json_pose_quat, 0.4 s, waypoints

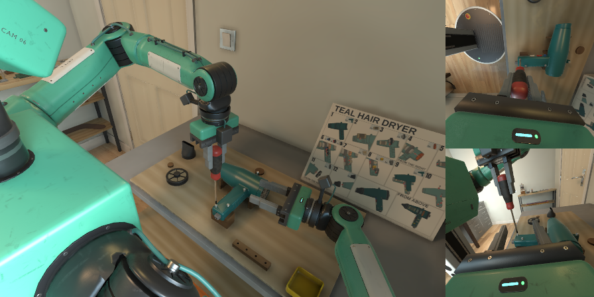R 471 -176 176, -17 99 0, 99 17 -1, 56. L 423 -63 250, 0 0 -100, 98 -20 0, 29. Base. Camera 39 -394 651, 64 51 -58, 63 -77 2
{"right": {"position": [0.471, -0.176, 0.176], "rotation": [0.544, -0.457, -0.539, -0.453], "gripper": 0.056}, "left": {"position": [0.423, -0.063, 0.250], "rotation": [0.000, -0.774, -0.633, 0.002], "gripper": 0.029}, "base": [0.000, 0.000, 0.000]}

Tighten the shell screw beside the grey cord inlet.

{"right": {"rotation": [0.544, -0.456, -0.539, -0.453]}, "left": {"position": [0.422, -0.066, 0.251], "rotation": [0.000, -0.416, -0.910, 0.003], "gripper": 0.000}}
